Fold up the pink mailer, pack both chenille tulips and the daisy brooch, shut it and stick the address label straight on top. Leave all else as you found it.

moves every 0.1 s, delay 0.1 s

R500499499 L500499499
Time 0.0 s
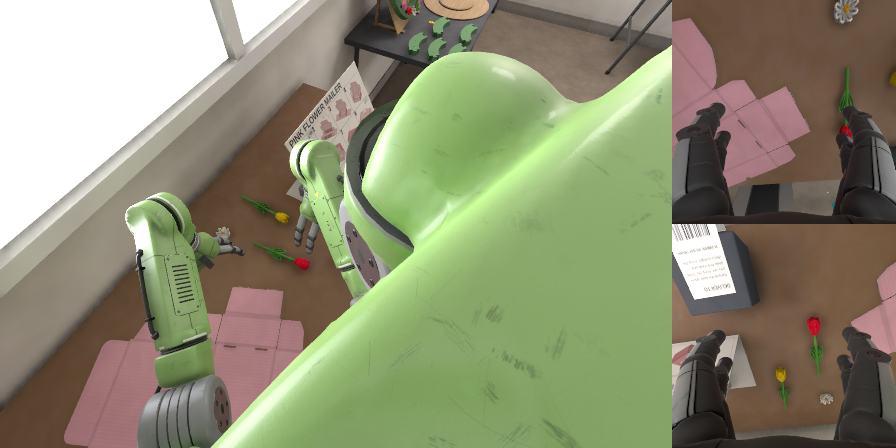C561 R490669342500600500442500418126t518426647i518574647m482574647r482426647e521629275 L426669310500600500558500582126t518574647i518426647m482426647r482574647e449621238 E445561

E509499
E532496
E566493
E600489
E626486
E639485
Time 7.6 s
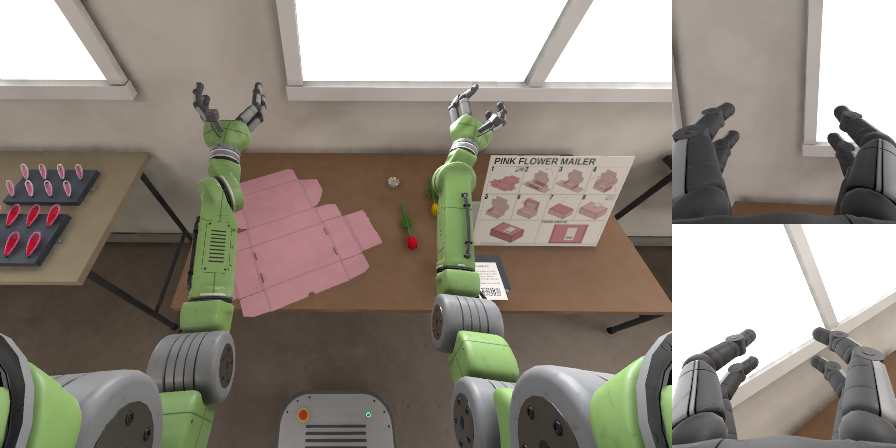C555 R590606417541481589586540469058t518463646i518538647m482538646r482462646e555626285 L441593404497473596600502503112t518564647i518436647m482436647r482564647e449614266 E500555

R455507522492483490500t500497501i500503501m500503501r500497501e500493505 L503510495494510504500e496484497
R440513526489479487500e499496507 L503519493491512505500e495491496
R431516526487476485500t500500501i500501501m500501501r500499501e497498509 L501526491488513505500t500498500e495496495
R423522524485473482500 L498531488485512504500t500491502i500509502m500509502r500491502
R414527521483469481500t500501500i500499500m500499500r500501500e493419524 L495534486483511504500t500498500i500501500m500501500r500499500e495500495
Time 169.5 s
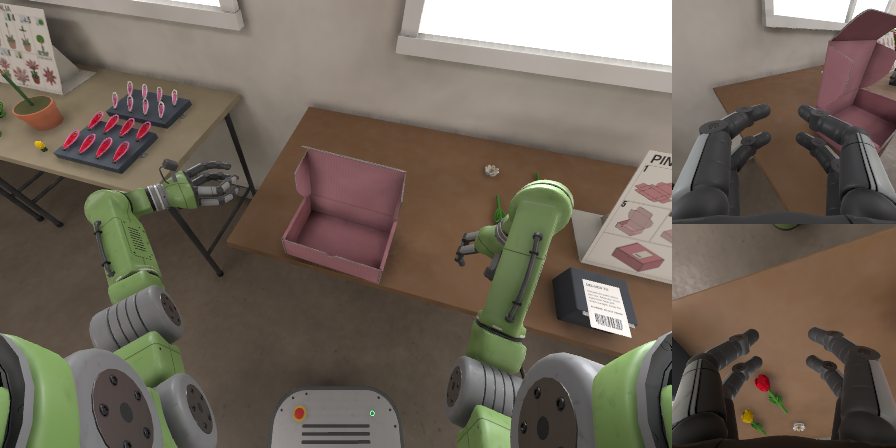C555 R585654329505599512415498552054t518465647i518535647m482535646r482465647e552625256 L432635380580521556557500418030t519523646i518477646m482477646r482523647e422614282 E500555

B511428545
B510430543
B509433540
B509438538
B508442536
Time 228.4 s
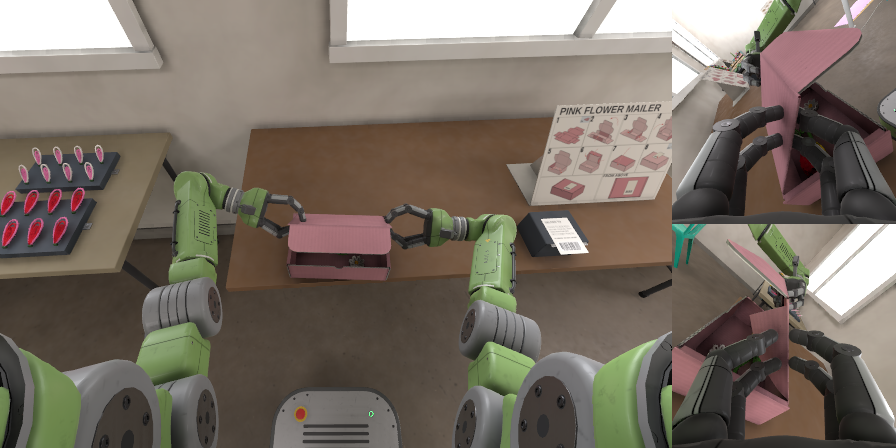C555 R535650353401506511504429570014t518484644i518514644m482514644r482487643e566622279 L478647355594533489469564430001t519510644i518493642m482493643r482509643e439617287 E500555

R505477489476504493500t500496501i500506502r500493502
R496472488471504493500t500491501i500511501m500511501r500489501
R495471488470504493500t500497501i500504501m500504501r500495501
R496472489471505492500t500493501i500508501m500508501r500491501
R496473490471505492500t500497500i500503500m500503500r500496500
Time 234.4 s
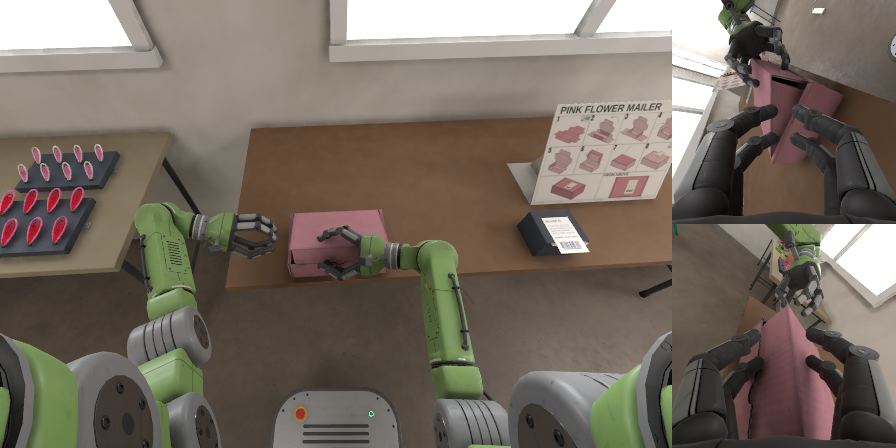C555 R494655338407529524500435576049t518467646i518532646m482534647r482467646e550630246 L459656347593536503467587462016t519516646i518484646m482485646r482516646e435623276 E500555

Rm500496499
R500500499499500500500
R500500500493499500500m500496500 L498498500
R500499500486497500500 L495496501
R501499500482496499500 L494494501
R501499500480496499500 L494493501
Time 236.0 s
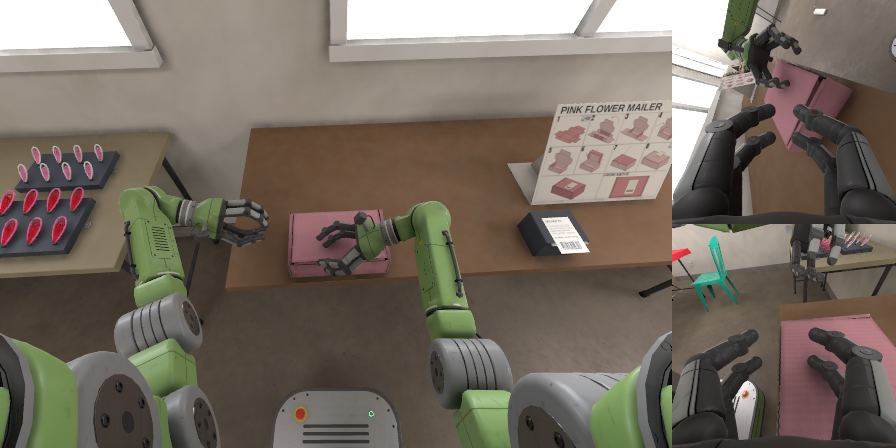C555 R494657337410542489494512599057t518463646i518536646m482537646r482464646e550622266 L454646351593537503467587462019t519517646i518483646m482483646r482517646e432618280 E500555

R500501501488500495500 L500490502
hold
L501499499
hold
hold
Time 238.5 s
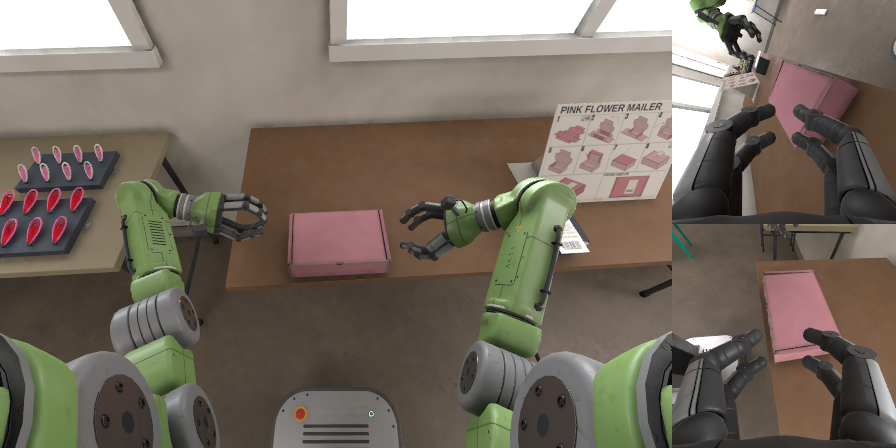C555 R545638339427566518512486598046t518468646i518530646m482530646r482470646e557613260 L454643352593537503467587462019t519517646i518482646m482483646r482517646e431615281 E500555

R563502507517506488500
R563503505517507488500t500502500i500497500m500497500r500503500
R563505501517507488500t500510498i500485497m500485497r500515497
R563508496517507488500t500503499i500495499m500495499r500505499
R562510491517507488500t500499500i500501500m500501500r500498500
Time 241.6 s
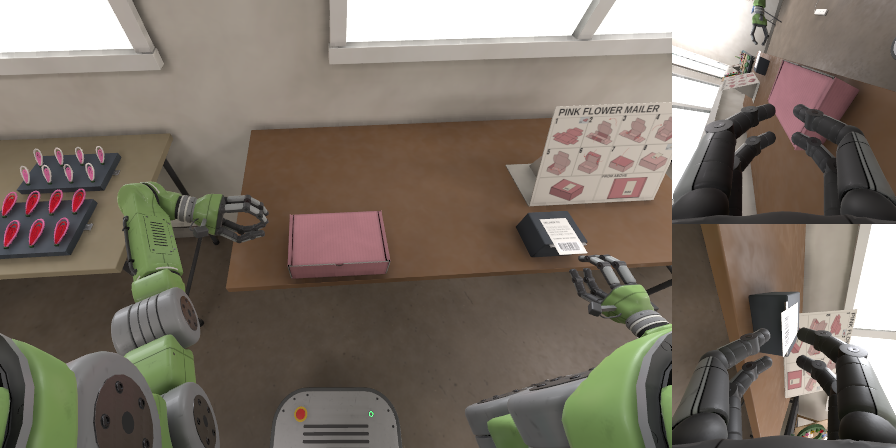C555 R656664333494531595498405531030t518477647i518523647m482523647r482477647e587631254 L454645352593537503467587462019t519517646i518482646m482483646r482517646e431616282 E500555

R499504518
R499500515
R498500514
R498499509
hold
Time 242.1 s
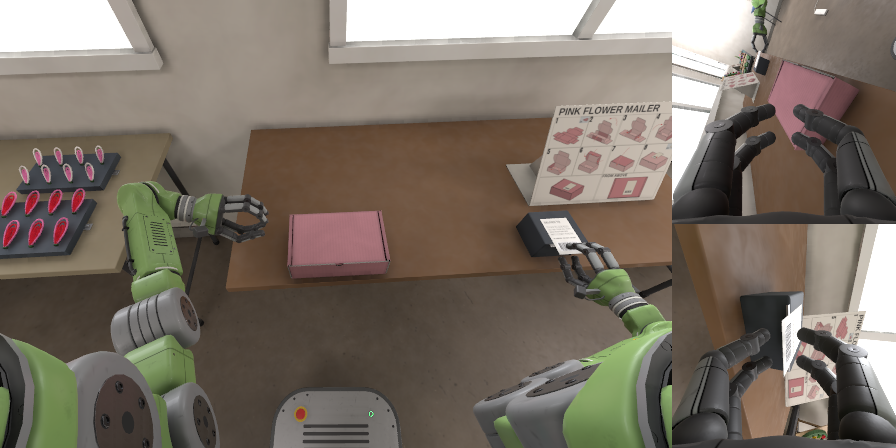C555 R655667343494531595498405531030t518477647i518523647m482523647r482477647e589630258 L454644352593537503467587462019t519517646i518482646m482483646r482517646e431616281 E500555

hold
R500499499t500504500i500497500m500497500r500503500
Rt500506500i500495500m500495500r500505500
Rt500506500i500495500m500494500r500505500
Rt500506500i500495500m500494500r500505500
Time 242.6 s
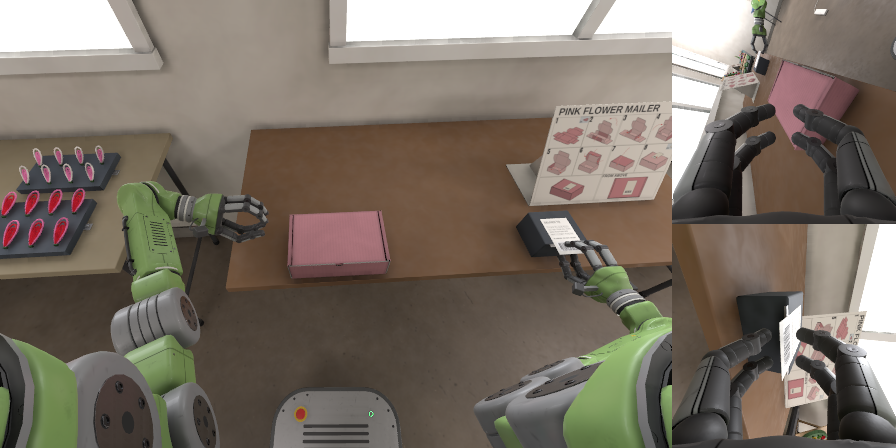C555 R655667344494531595498405531025t518480647i518521647m482521647r482479647e589630258 L454644352593537503467587462019t519517646i518482646m482483646r482517646e431616281 E500555

Rt500506500i500495500m500494500r500505500
Rt500506500i500495500m500494500r500505500
Rt500506500i500495500m500494500r500505500
Rt500506500i500495500m500494500r500505500
Rt500506500i500495500m500494500r500505500
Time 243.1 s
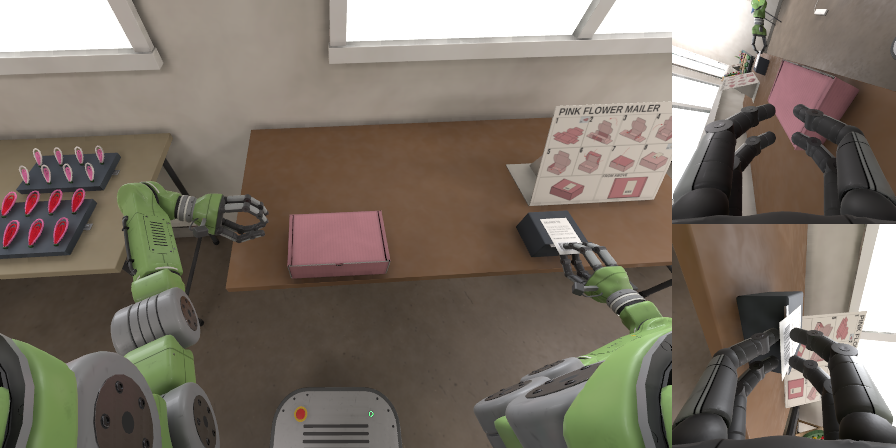C555 R655667344494531595498405531010t518489647i518514647m482513647r482486647e589630258 L454644352593537503467587462019t519517646i518482646m482483646r482517646e431616281 E500555

Ri500494500m500494500r500505500
Ri500494500r500505500
Ri500499499m500499499r500505499
Rt500507497i500493497m500492496r500506497
Rt500512494i500486493m500484492r500513493
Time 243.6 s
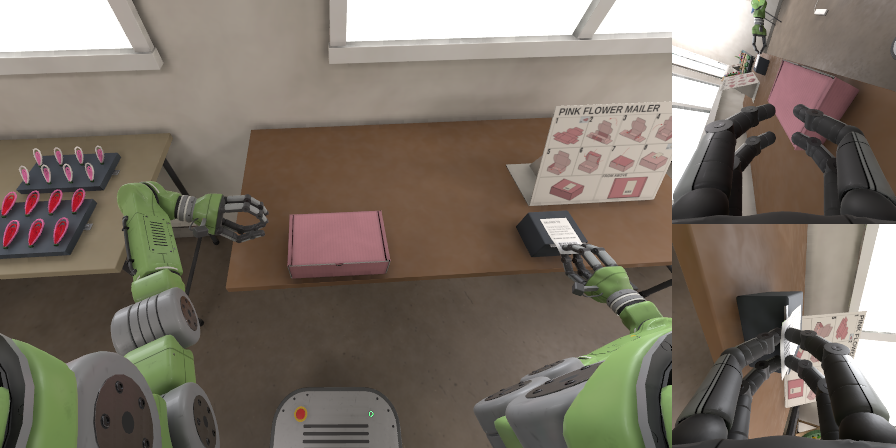C555 R655667344494531595498405531000t518494648i518509648m482508648r482492647e589630258 L454644352593537503467587462019t519517646i518482646m482483646r482517646e431616281 E500555

Rt500515492i500480489m500477488r500518490
hold
Ri500481490
R499499498m500479490
R499494498m500480489r500516492
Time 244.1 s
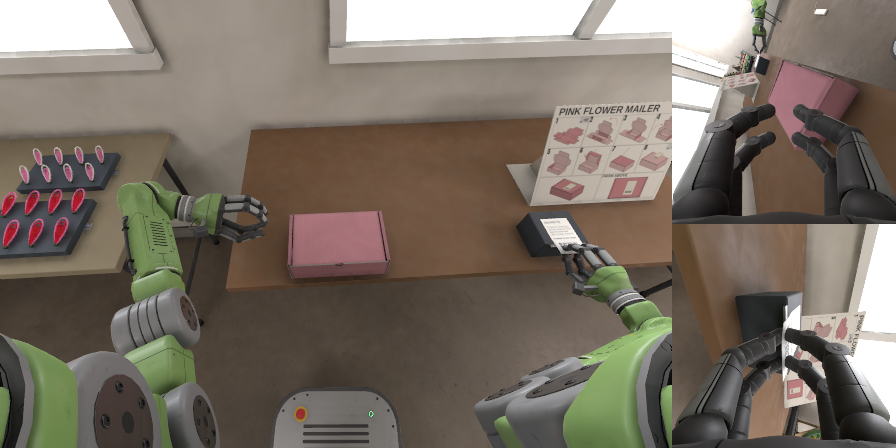C555 R656667344494531595498405531000t518496647i518507646m482506647r482494646e589630258 L454644352593537503467587462019t519517646i518482646m482483646r482517646e431616281 E500555

R499488498
R499483497
R499479496
R500476495
R500474494
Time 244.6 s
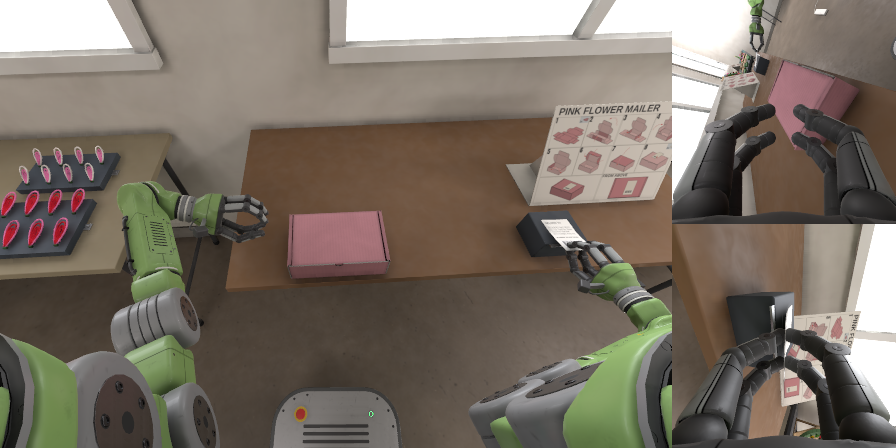C555 R655661343494531595498405531000t518497646i518507646m482506646r482494645e588629257 L454644352593537503467587462019t519517646i518482646m482483646r482517646e431615281 E500555

R500474493501500500500
R500475494
R499484496
hold
hold
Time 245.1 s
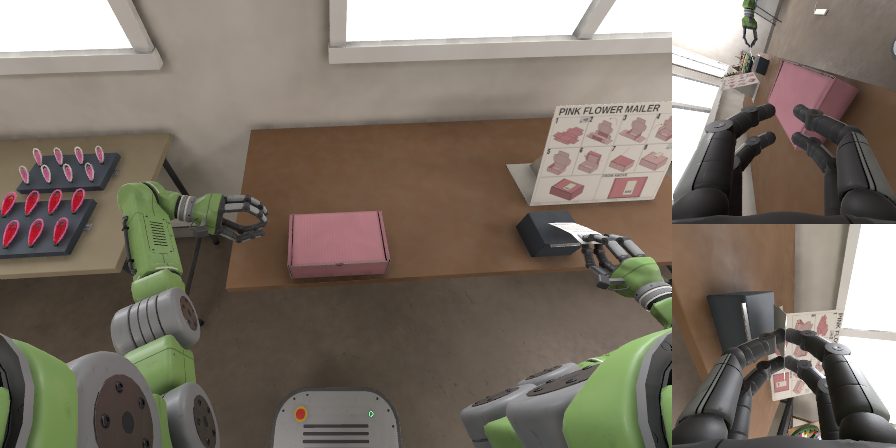C555 R656650341495531595498405531000t518497646i518507646m482506646r482494645e586628256 L454644352593537503467587462019t519517646i518482646m482483646r482517646e431615281 E500555

R500499499
R500499499 B499499500
B492495503
B479486508
B467478513
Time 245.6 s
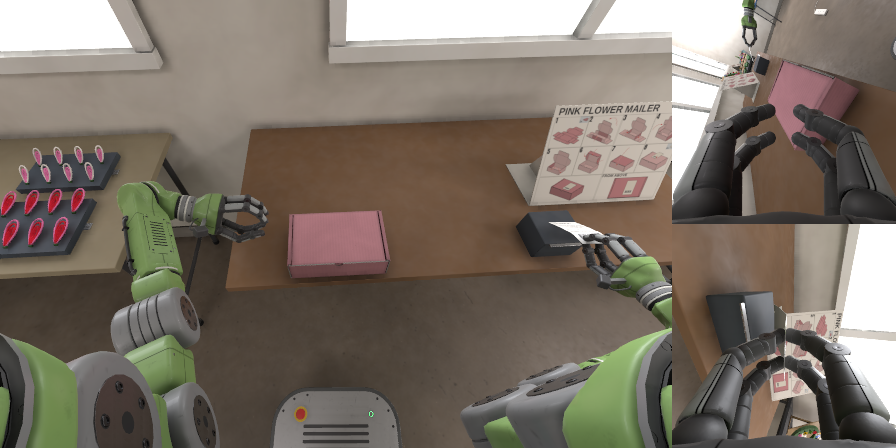C555 R656650340494531595498405531000t518497646i518507646m482506646r482494645e587628255 L454645351593537503467587462019t519517646i518482646m482483646r482517646e431615280 E500555

B460473515
B461474514
B470480510
B485490505
hold
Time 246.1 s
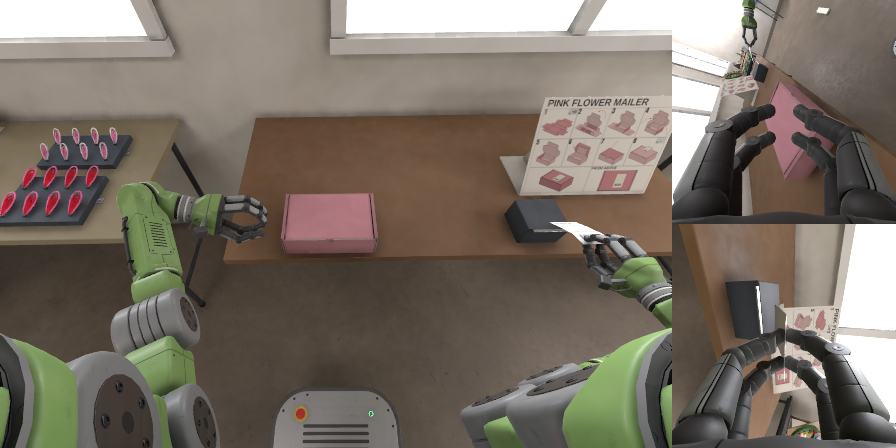C555 R655650342494530595499404530000t518497646i518507646m482506646r482494645e585629259 L454643353593537504467587463019t519517646i518482646m482483646r482517646e429616284 E500555

hold
hold
hold
hold
hold
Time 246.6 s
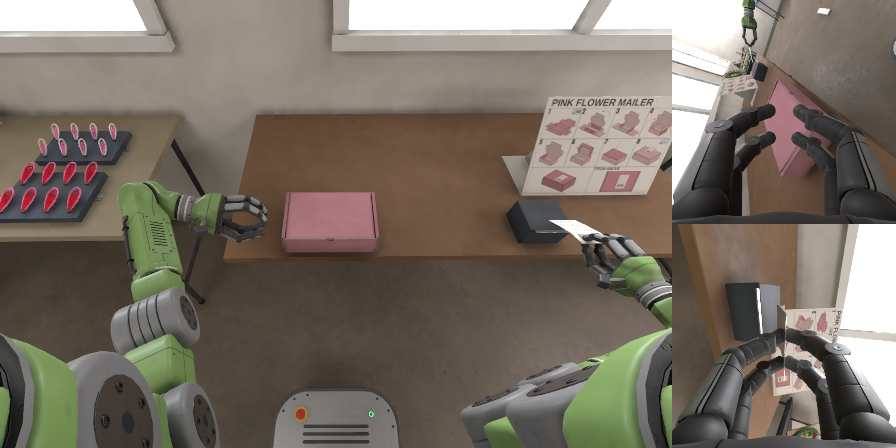C555 R656650340494531595498405531000t518497646i518507646m482506646r482494645e587628254 L455645351593536503467587462019t519517646i518482646m482483646r482517646e432615280 E500555

hold
hold
hold
hold
R480492512500497500500 L504498508492494505500
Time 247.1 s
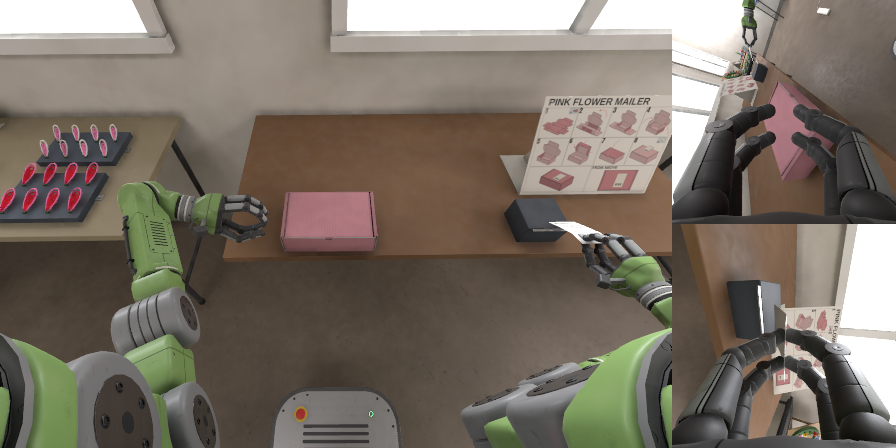C555 R656650341494531595498405530000t518497646i518507646m482506646r482494645e586628256 L454645352593537503467587462019t519517646i518482646m482483646r482517646e431615281 E500555

R461486527499493500500 L509496518483488509500t500498500i500502500m500502500r500498500
R450484536498491500500 L511495524478485511500t500497499i500505498m500505498r500494498
R450484537499491499500 L510496525478485512500t500486494i500521491m500520491r500479491
R450484536499491499500 L510496526478485512500t500499500i500502500m500502500r500497500
R450484534499491500500 L511496525478485512500t500491497i500513495m500513495r500487495
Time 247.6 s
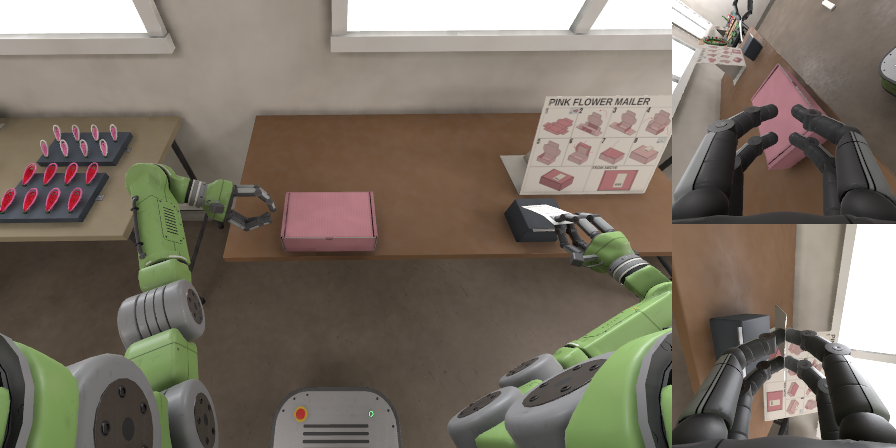C555 R638644354485532593495405532000t518497646i518507646m482506646r482494645e579629259 L458644361586551507465567435008t519513645i518489644m482489644r482511644e433613285 E500555

R448484531499492500500 L511496524478485512500t500505504i500492505m500493505r500506504
R446486529499494500500 L511496524479485512500t500500501i500501501m500501501r500499501
R443489525499495500500 L511496525479485512500t500496499i500507498m500508498r500492497
R441491521499496500500 L510496525479485512500t500498501i500500502m500501502r500500502
R440492517499498500500 L510496526478484512500t500498501i500500502m500501502r500500502
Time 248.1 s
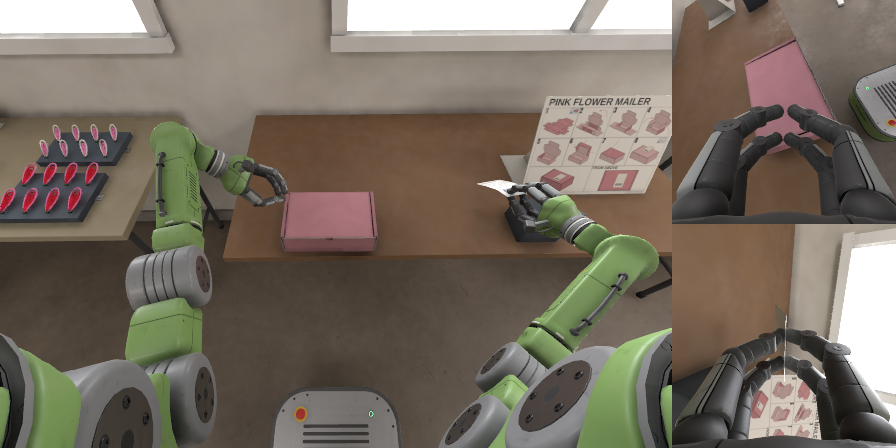C555 R610638370474535590490406534000t518497646i518507646m482506646r482494645e570630263 L464643374571570503476529407001t519510645i518493644m482492645r482507644e437603297 E500555

R439493514499499500500 L510497523480485512500t500499502i500499503m500501502r500499502e510473534
R438495512499500500500i500481490m500480489r500515493 L507497514488491508500t500496501i500503501m500504500r500496501e507483522
R437495511499500500500 L503498504t500496500r500497500e503495508
R437495509499501500500 L500498499500499501500t499492496i500512494m500513494r500487494e501501502
R437495506499502499500 Lt499487493i500520490m500520490r500480490
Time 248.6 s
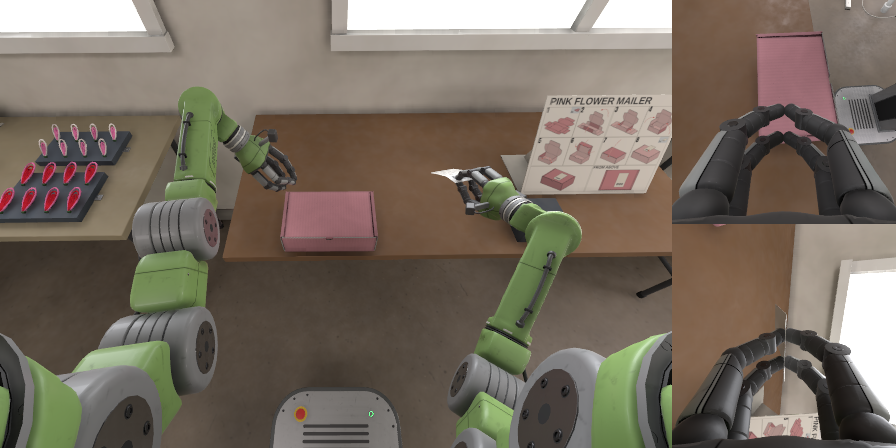C555 R579635378473538589489407536000t518497646i518507646m482506646r482494645e558631258 L467642383560580495491500400000t519507647i518493647m482493647r482506648e441592309 E500555

R437497502499503499500 Lt500494497i500509496m500510496r500491496
R437497498499504500500 Lt500496499i500506498m500507498r500494498
R437498492499505501500 Lt500497499i500505498m500506498
R438499487499506500500 Lr500494497
R438500484499507500500 Lt500497498m500506497r500494497
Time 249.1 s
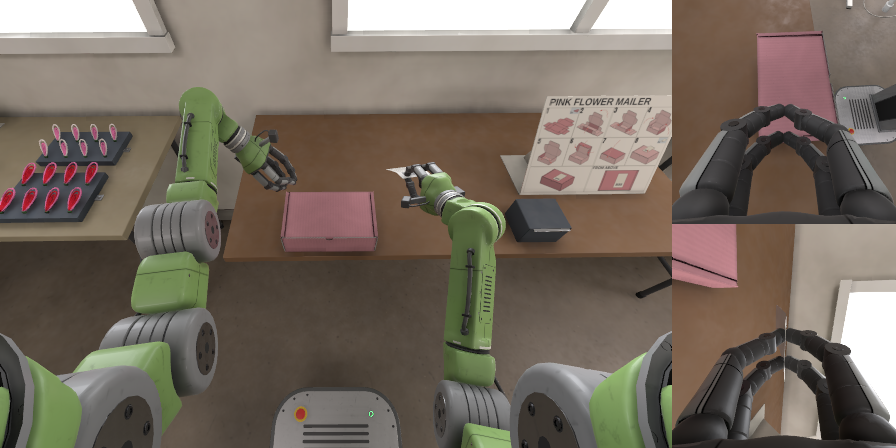C555 R547634379480540589491409539000t518497646i518507646m482505646r482494645e550631250 L468642383560580495492500400000t518506647i518494647m482494647r482506647e441593309 E500555

R438500482499508500500
R439500482499508500500 Lr500495497
R439501482498508500500
R439500482498508500500
R443500483499508500500 Lt500497498i500505497m500505497
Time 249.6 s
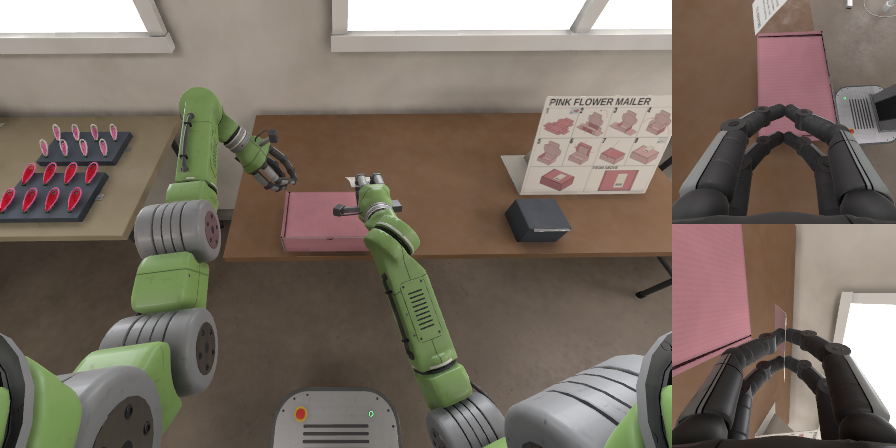C555 R515634371493543590496410543000t518497646i518507646m482505646r482494645e548631246 L468642383560580495492500400000t518507646i518494647m482494647r482506647e441593310 E500555

R464499488 Li500504498
R486499495500502500500 Li500504498
Lt500497499r500495498
R502500499 Lm500505498
hold
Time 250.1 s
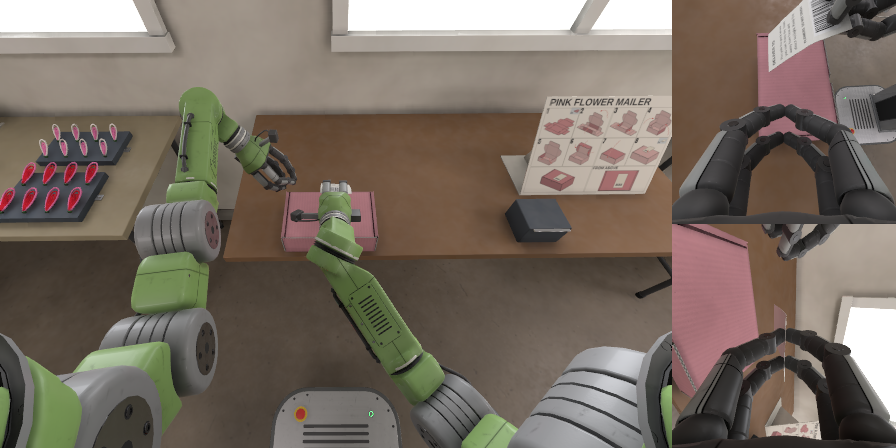C555 R500634366500543590499410543000t518497646i518507646m482505646r482494645e544630251 L468642383560580495492500400000t518507646i518495646m482494646r482506646e441593310 E500555

hold
R501500499 Lm500504498r500496498
hold
hold
Lt500498498
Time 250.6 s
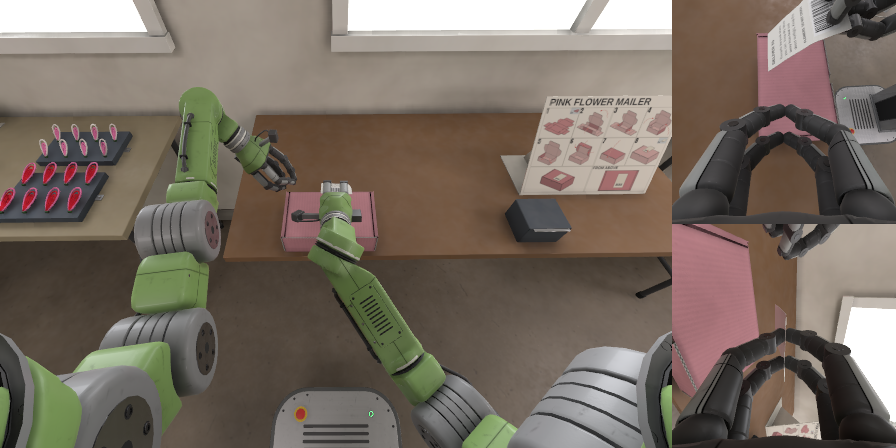C555 R500634366500543590499410543000t518497646i518507646m482505646r482494645e544630250 L468642383560580495492500400000t518507646i518495646m482494646r482506646e441593310 E500555

hold
R501500499
R501506499499500500500 Li500503498
R501517498497500500500 Lt500497499
R501526498495500500500
R501529498495500501500
R501527498495500501500
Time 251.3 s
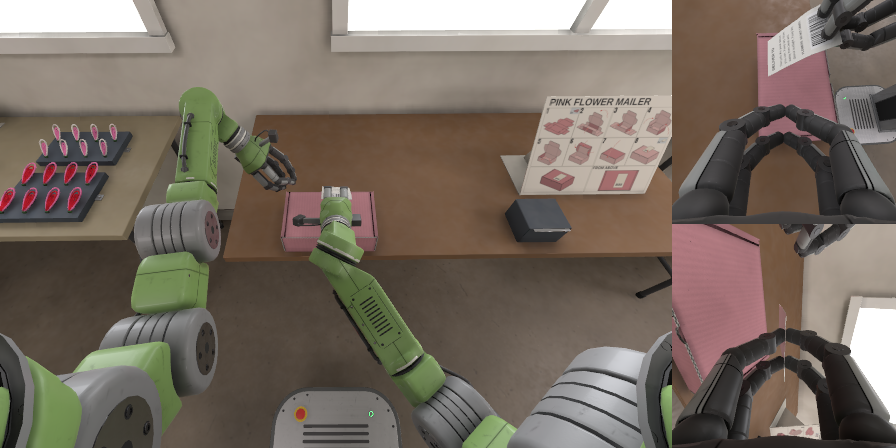C555 R500641366500547588499412547000t518497646i518507646m482505646r482494645e545631250 L468642383560580495492500400000t518507646i518495646m482494646r482506646e441593310 E500555

R501525498494500500500 Lm500504498
R500521497494500500500
R500519496493500500500
R501517496492500500500 Lr500497498
R501515497492500500500
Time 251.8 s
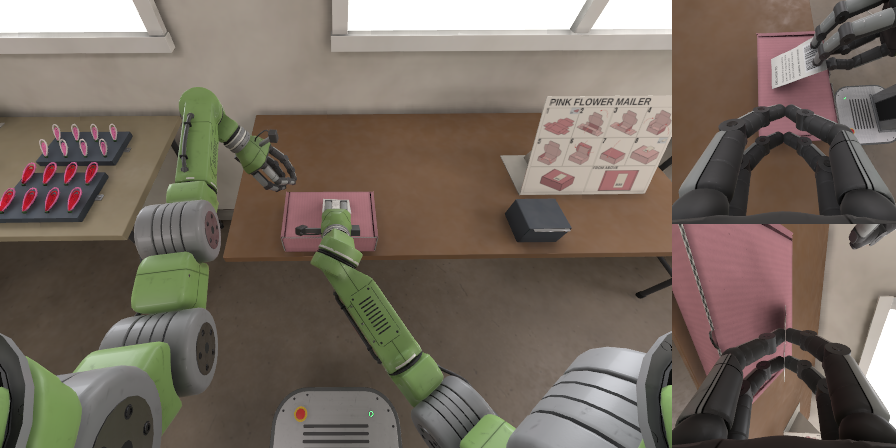C555 R500652365500555584500416555000t518497646i518507646m482505646r482494645e544632250 L468642383560580495492500400000t518507646i518494646m482494646r482506646e441593310 E500555

R501510498494500500500
R500505499
R500500499499500500500
hold
R501499499
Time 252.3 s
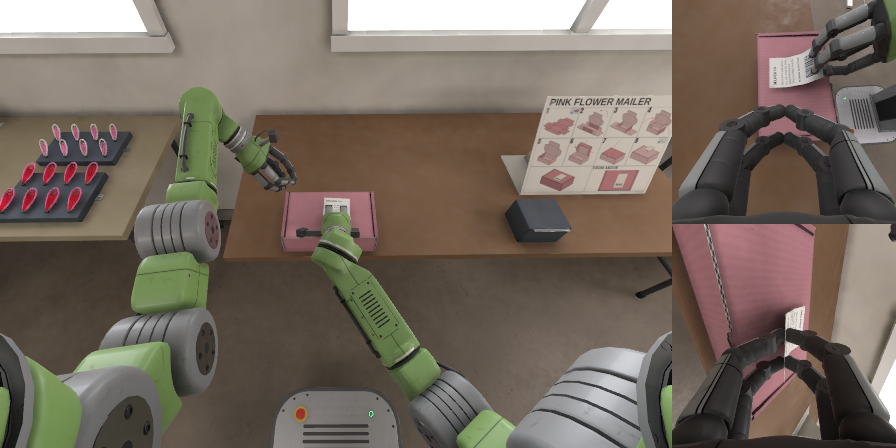C555 R500658364500563578500422563000t518497646i518507646m482505646r482494645e543631252 L468642383560580495492500400000t518507646i518494646m482494646r482507646e441593309 E500555

hold
Rt500516491i500476486m500475485r500519490 L503500499
Rt500526483i500463474m500463473r500532479 L519506499
Rt500531477i500457465m500457463r500539470 L538512499
Rt500531477i500456464m500457463r500540469 L548516499
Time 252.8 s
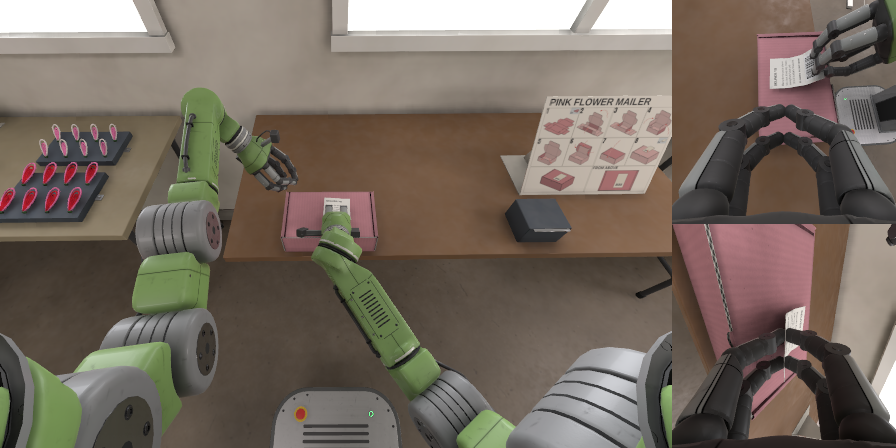C555 R500658364500563578500422563000t518497646i518507646m482505646r482494645e544631252 L470643383560580495492500400000t518507646i518494646m482494646r482507646e443594309 E500555

L550516499500500500500m500503499
L549517498
L547516499
L538516499t500498499m500503498
L528517499
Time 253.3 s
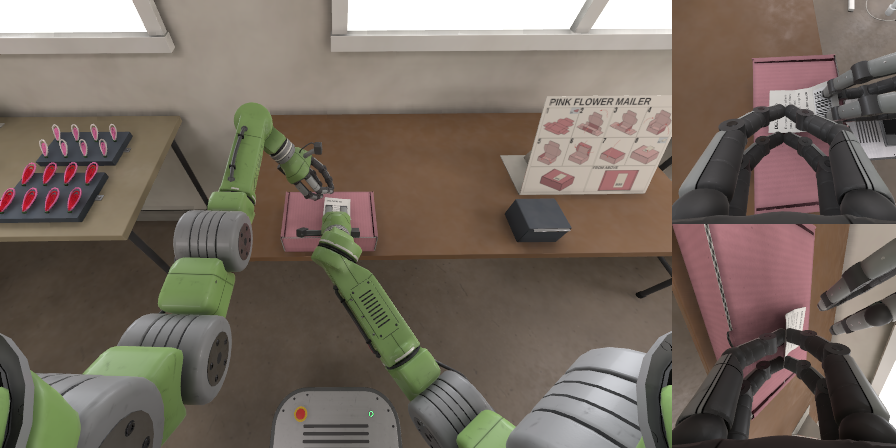C555 R500658364500563578500422563000t518498645i518507646m482504646r482495645e543631252 L495652383560580494491499400000t518507646i518494646m482494646r482507646e454598310 E500555

L516516499
L507515499
L501514499
L499512499t500503501i500497501m500495501r500504501
L499508498t500500501i500499501m500498501r500502501
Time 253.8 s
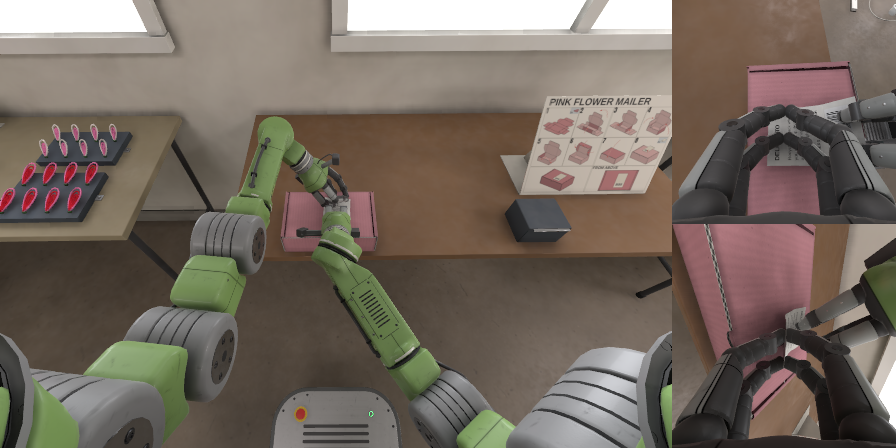C555 R500658364500563578500422563000t518498645i518507646m482504646r482495645e543631252 L503660383560580495492500400000t518507646i518494646m482494645r482507646e458601310 E500555

Lm500497502r500502501
Lt500498500m500497502
Lt500498500i500501500
Lt500498500i500502500m500497502
R500499499t500524484i500465475m500465474r500531479 Lt500496498i500508497m500500499r500499499
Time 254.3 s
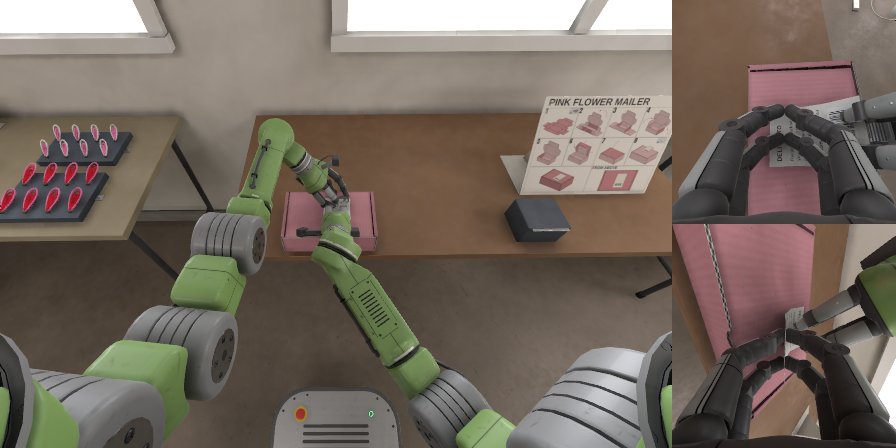C555 R500658365500563578499422563000t519497645i518507646m482504646r482495645e543631253 L503660384560580496492501400000t518507647i518493647m482494645r482508645e458601311 E500555

R500498499499500501500t500509496i500486494m500486494r500512495 Lt500483490i500526484m500519488r500480488
R500497499498500501500t500499500i500501500m500500501r500500501 Lt500478487i500532479m500525483r500474483
R500497499t500499500m500501500r500499500 Lt500486492i500522487m500515491r500483491
R500498499499500500500t500499499i500502499m500501499r500498499 Lt500494496i500511494m500505498r500494498
Rt500499499i500502500m500502499r500498499 Lt500501499i500501499m500495502r500504502
Rt500494499i500506500m500506499r500495499
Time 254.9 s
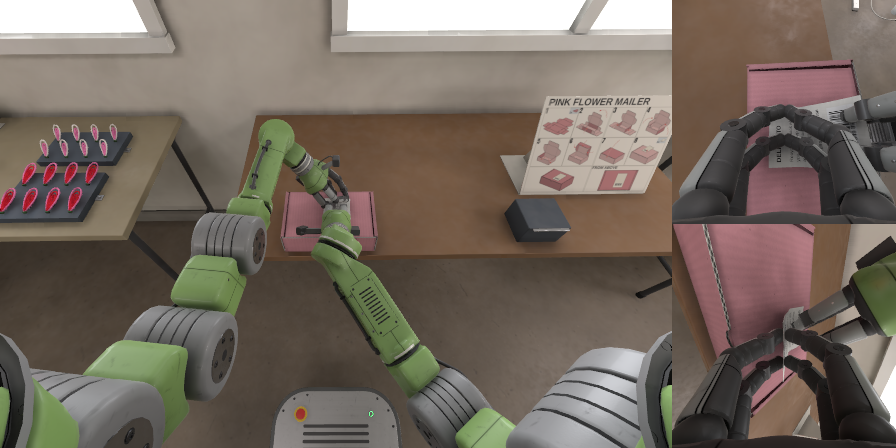C555 R500658364500564577500423564000t519494646i518509646m482507647r482493646e543631254 L503661384560580495492500400000t518506645i518495646m482496642r482506643e457602311 E500555

Rt500486500i500511501m500512500r500487500 Li500501499r500504502
Rt500479499i500516500m500516500r500479500 Lm500496502
Rt500480499i500512501m500514501r500478500
Rt500485498i500507500r500482499
Rt500496500r500488500 Lm500497502
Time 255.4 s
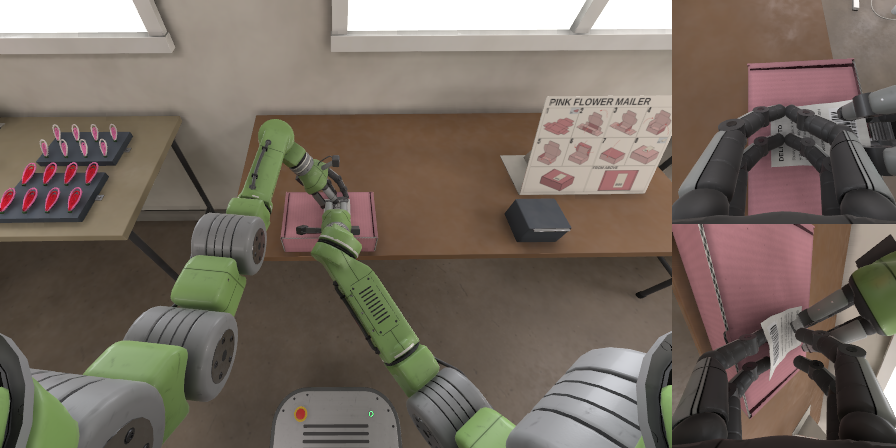C555 R500658365500564577500423564033t518474646i518523646m482521646r482475646e543631253 L503661384560580495492500400000t518508645i518494646m482494643r482509643e457602310 E500555

Rt500504501 Lr500501501
Rt500502501i500494498m500494498r500500499 Li500503499m500498502r500500501
Rt500515496i500474490m500474490r500526493 Lm500499502r500499501
Rt500528489i500459479m500459478r500546481
Rt500533485i500460475m500460475r500549475 Lt500498500r500498501
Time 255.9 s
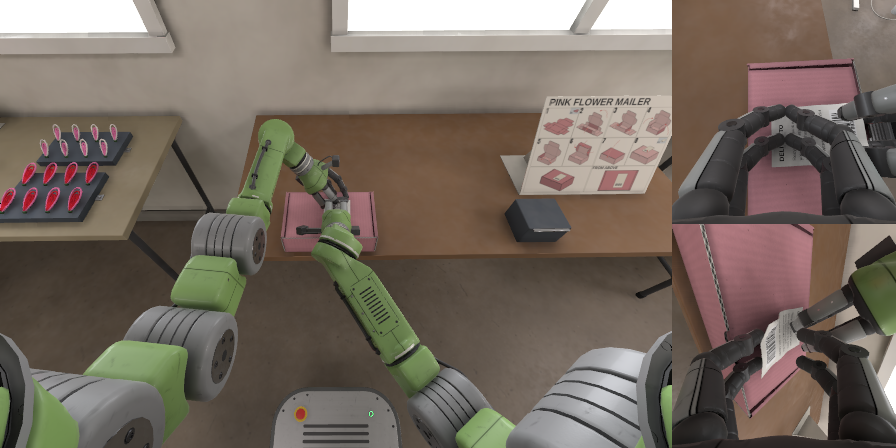C555 R500657364500564577500423564029t518473645i518518644m482518644r482471645e543631253 L503661384560580495492500400000t518508645i518494646m482494643r482509644e458602311 E500555

Rt500492504i500522508m500522508r500488506 Lm500500501
Rt500485507i500531511m500530511r500482508
Rt500481507i500536511m500535510r500479508
Rt500487504i500516504m500516504r500483505
Rt500492502i500501500m500501500r500488503 Lt500498499m500501501r500498500
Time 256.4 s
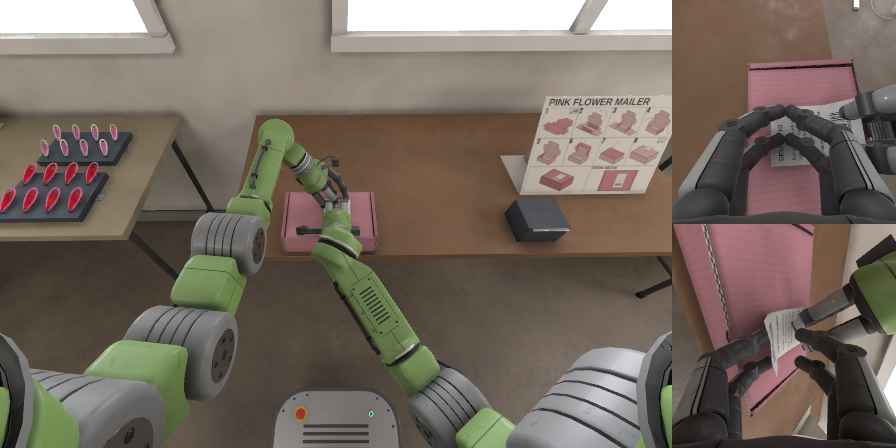C555 R500657364500564577500423564035t518475647i518526647m482525647r482476646e543631254 L503661384560580495492500400000t518508646i518494646m482494644r482508644e457602311 E500555

Rt500497500i500494499m500494499r500493501
Rt500500499r500498500
Rt500503499r500502499
Rt500504500r500504500 Lr500497500
Rt500505499r500505499 Lm500501500
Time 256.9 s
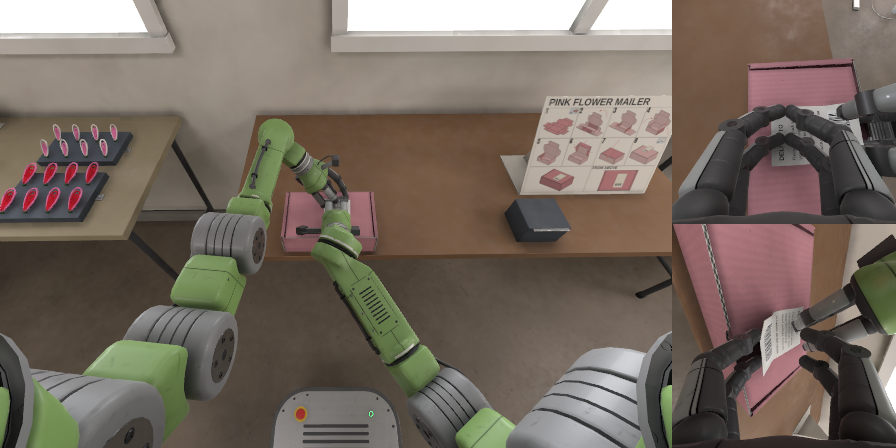C555 R500657364500564576500424564041t518469648i518526647m482526647r482466648e543631254 L503661384560580496492501400000t518507646i518494646m482494644r482508644e458602311 E500555

Rt500504499r500505499
Rt500504499r500505499 Lm500502500
Rr500505499 Li500504499
R500500499t500502500r500505499
hold
